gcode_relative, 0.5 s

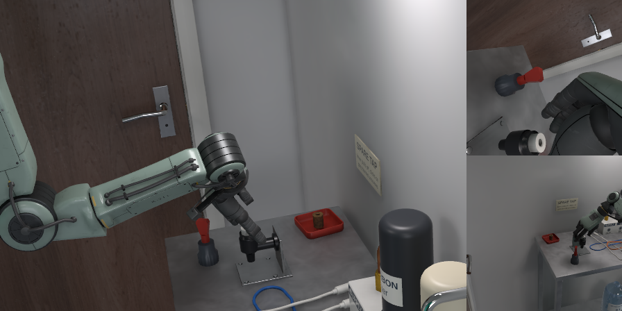R 481 175 111, 40 17 -90, -39 92 0, 77, tips 19 4 151, 25 109 153, 6 90 146, -14 49 74. Camera 467 -1144 821, 1 92 -39, 99 -6 -12

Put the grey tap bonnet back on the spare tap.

G91 G1 X-0.3 Y0.2 Z0.4 A0.0 B0.0 C0.0 S114.7
M100 (thumb) 0.3 -5.2 -1.0
M100 (index) 2.6 3.9 -0.8
M100 (middle) 1.0 6.5 0.2
M100 (ring) 0.0 -1.1 3.5
